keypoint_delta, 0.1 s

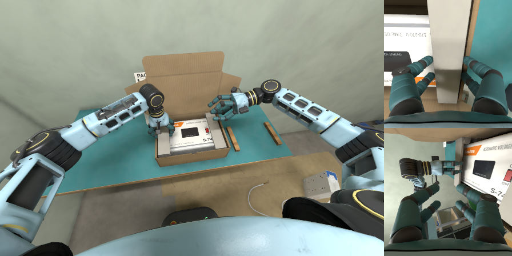R 91 384 371, -93 34 -15, 34 94 5, 30, tips 19 -23 131, 19 23 131, -19 23 131, -19 -23 131. L -139 513 357, 1 100 0, -99 1 -16, 53, tips 19 35 131, 19 -35 131, -19 -35 131, -19 34 131. Base. Head -9 53. Camera 641, 0 80 60, 100 0 0

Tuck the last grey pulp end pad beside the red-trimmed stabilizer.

R500500500498496500501504500i500499500m500500500r500501500 L500500500466500494533499506t500523500i500477500m500477500r500524500 B500500500
